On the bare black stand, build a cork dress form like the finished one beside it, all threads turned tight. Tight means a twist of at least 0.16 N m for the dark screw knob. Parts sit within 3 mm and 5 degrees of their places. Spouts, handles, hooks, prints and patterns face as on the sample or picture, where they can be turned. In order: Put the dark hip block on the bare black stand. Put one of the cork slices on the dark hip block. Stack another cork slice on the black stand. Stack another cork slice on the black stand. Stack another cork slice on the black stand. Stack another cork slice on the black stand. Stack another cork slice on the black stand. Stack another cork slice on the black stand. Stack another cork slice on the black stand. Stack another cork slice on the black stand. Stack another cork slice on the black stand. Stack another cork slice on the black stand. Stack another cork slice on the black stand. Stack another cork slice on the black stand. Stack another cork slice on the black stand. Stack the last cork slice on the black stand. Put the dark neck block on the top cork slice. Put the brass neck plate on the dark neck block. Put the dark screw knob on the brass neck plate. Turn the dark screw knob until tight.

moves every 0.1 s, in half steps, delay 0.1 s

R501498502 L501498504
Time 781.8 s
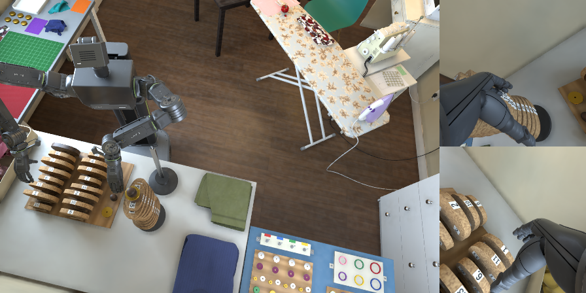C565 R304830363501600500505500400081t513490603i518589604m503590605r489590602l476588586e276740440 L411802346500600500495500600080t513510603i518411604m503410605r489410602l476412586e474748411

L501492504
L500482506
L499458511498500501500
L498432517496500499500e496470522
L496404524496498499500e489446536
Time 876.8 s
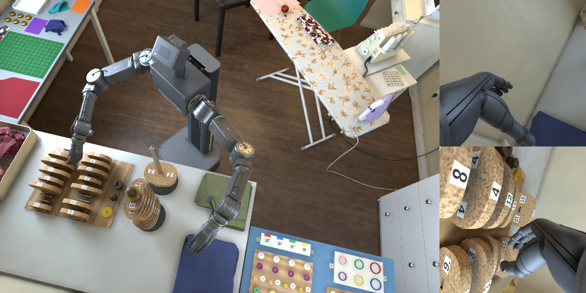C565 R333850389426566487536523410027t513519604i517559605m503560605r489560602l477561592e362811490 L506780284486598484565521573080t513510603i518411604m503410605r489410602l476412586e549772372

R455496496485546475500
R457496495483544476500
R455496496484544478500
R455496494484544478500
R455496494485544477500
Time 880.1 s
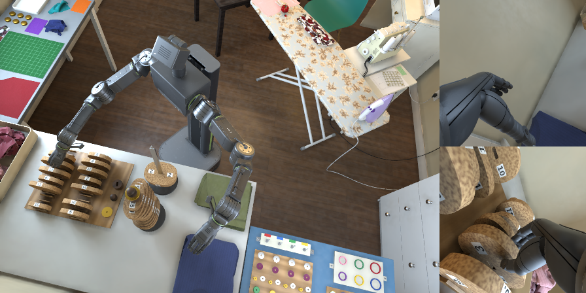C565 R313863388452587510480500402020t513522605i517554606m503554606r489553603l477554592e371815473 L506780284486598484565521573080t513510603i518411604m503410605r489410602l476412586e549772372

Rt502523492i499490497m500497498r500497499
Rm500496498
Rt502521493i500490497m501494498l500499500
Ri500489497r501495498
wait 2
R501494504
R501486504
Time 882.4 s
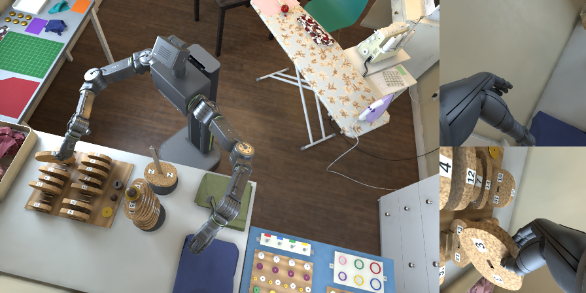C565 R330831387418557490523515404017t514524604i518554605m504553605r489552602l477550592e362807488 L506780284486598485566521573080t513510603i518411604m503410605r489410602l476412586e549772372

R556444508512462536500
R556444508512464536500t499520493i500489496
R554444508512464536500
R554444508512464536500
R554444508511464534500
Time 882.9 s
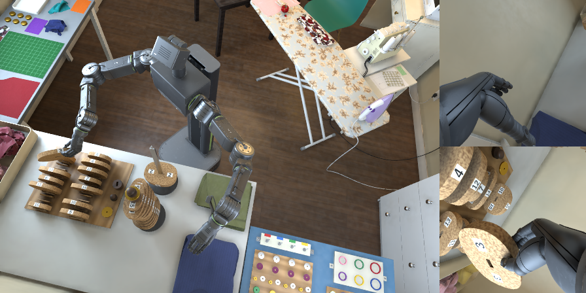C565 R341819387411537472540531414017t514524604i518554605m504553605r489552602l477550592e359802492 L506780284486598485566521573080t513510603i518411604m503410605r489410602l476412586e549772372

R554444508511464534500
R552444509513464534500
R552444509512464536500e493454512
R552442509512464536500e494452510
R552444509512464536500e495456512
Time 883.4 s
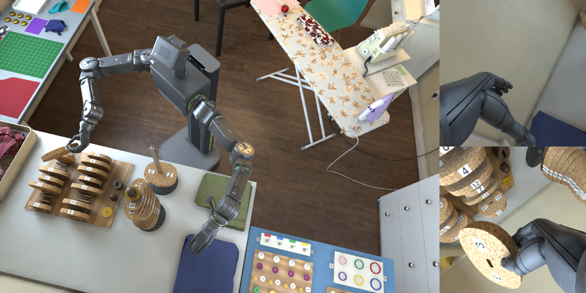C565 R352808388414519452551549429017t514524604i518554605m504553605r489552602l477550592e358795495 L506780284486598485566521573080t513510603i518411604m503410605r489410602l476412586e549772372

R552444509511464534500t498520493r501497499
R554444508511464534500
R556446508511462534500
R556448508512462536500
R555448506512464536500
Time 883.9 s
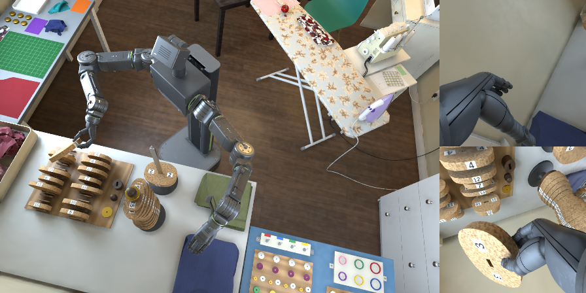C565 R363797388427504432553567447017t513524604i518554605m504554605r490553602l477550592e357787497 L506780284486598485566521573080t513510603i518411604m503410605r489410602l476412586e549772372

R555448506512464536500
R557448505511464534500
R558448507509462535500
R558448507509462535500
R558446507510464537500
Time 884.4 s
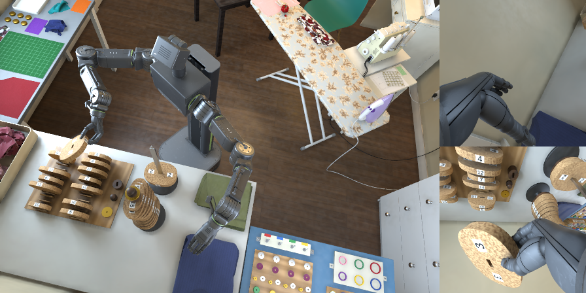C565 R376785388449494414544584468017t513524604i518554605m504554605r490553602l477550592e358776498 L506780284486598485565521573080t513510603i518411604m503410605r489410602l476412586e549772372

R555446506512464536500
R555446506512464536500
R557448505511464534500
R557446505511462534500
R555446506511462534500
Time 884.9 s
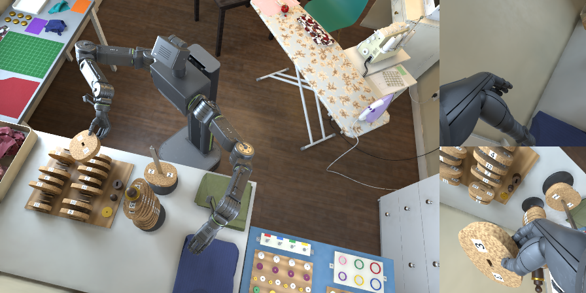C565 R389775388474492404528595484017t513524604i518554605m504554605r490553602l477550592e360767497 L506780284486598485565521573080t513510603i518411604m503410605r489410602l476412586e549772372

R555446506510462537500
R555446506510464537500
R553448504509466533500
R549454503508470529500
R536466503506476523500
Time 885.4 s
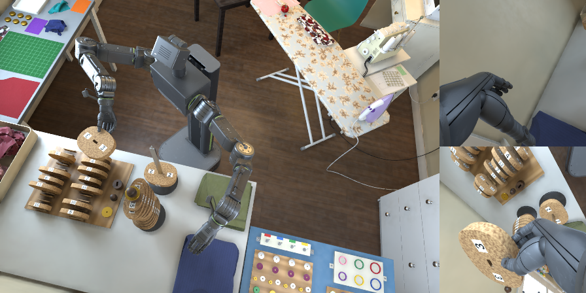C565 R400765388500496400507600496017t513524604i518554605m504554605r490553602l477550592e363759494 L506780284486598484565521573080t513510603i518411604m503410605r489410602l476412586e549772372

R524474504504484515500
R514486505
R505492505
hold
hold
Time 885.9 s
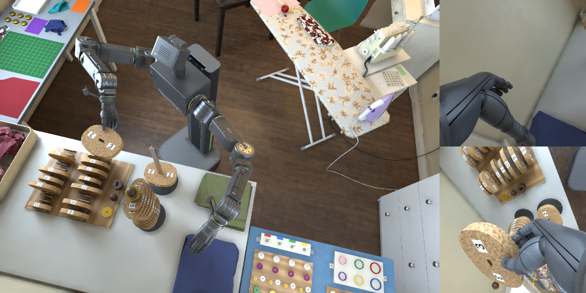C565 R404762388507499400501600499017t513524604i518554605m504554605r490553602l477550592e364757493 L506780284486598484566521573080t513510603i518411604m503410605r489410602l476412586e549772372

B499500501
B493498506
B481495516
B466491527
B454487537
B446484545
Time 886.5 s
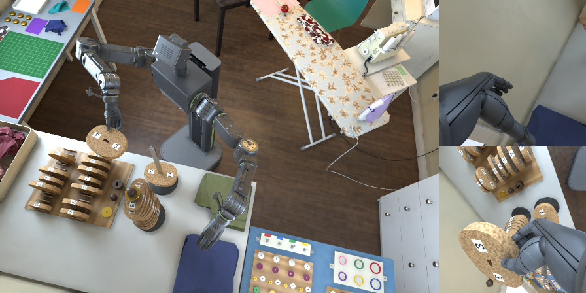C565 R410763390511499401501600499017t513524604i518554605m504554605r490553602l477550592e368757495 L517781290487598484562520575080t513510603i518411604m503410605r489410602l476412586e558772381

B441482549
B440482549
B444483546
B451485541
B461488533
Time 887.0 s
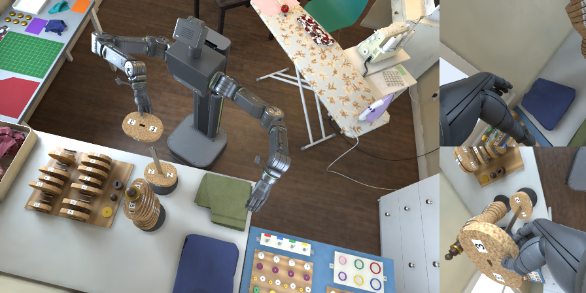C565 R442762409528499404501600499017t513524604i518554605m504554605r490553602l477550592e381757503 L564780329489598482549521585080t513510603i518411604m503410605r489410602l476412586e587772423

B473493523
Rt500519493 B487497511
R496502493500498500500
hold
hold
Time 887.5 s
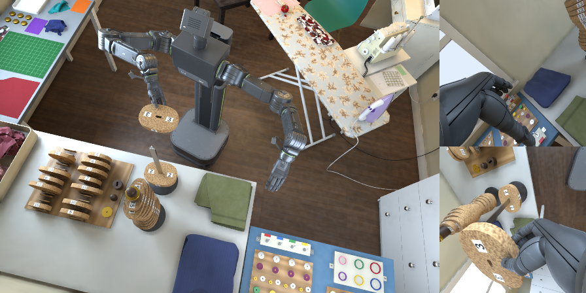C565 R454762417535499406501600499017t513524604i518553605m504554605r490553602l477550592e386757507 L581780346490598481543521588080t513510603i518411604m503410605r489410602l476412586e597772442

hold
hold
hold
hold
hold
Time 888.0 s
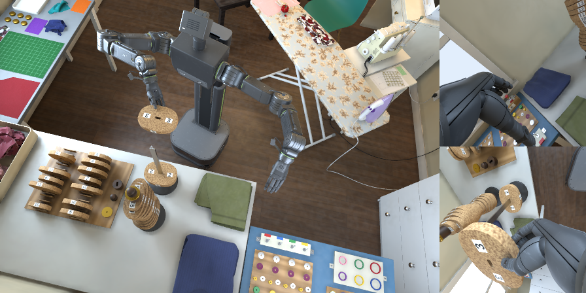C565 R453762418535498406501600499017t513524604i518553605m504554605r490553602l477550592e386757507 L580780346490598481543521588080t513510603i518411604m503410605r489410602l476412586e597772442

hold
R499498504
hold
hold
hold
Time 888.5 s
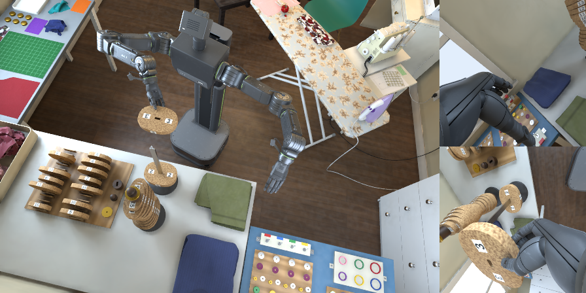C565 R453762417535499406501600499017t513524604i518553605m504554605r490553602l477550592e386757507 L580780346491598481543521588080t513510603i518411604m503410605r489410602l476412586e597772442

R493500483
R489502461499498502500
R484502434499496504500
R481504416497494505500
R478504404497492505500
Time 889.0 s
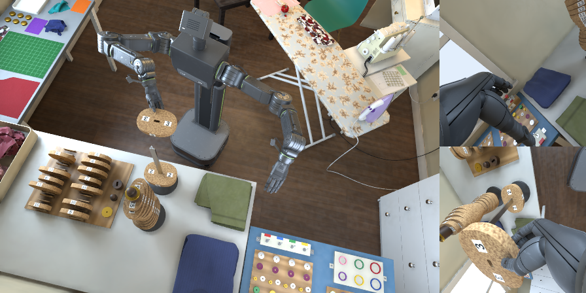C565 R452762412536499407500600499017t513524604i518553605m504554605r490553602l477550592e387758504 L580780346491598481543521588080t513510603i518411604m503410605r489410602l476412586e597772442

R478504402497492505500
R478504413497494505500
R481504431e530510459
R487506452
R492508469
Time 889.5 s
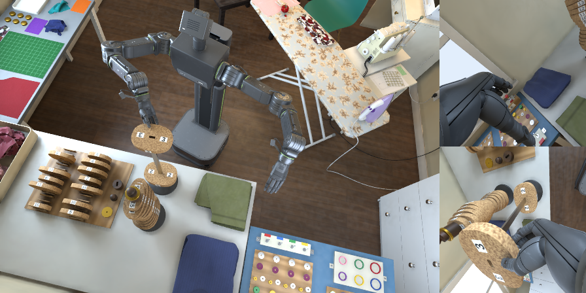C565 R448763393541499409497600498017t513524604i518553605m504554605r490553602l477550592e393761494 L580780346491598481543521588080t513510603i518411604m503410605r489410602l476412586e597772442

R496512485
R496516495
R496520501
R497524503
R499530504
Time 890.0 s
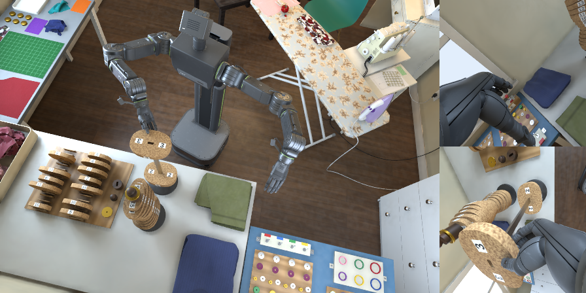C565 R447766389541499409496600497017t513524604i518553605m504554605r490553602l477550592e395763491 L580780346491598481543521588080t513510603i518411604m503410605r489410602l476412586e597772442

R499536504
R501538504
R499538504
R501532504
R499526504
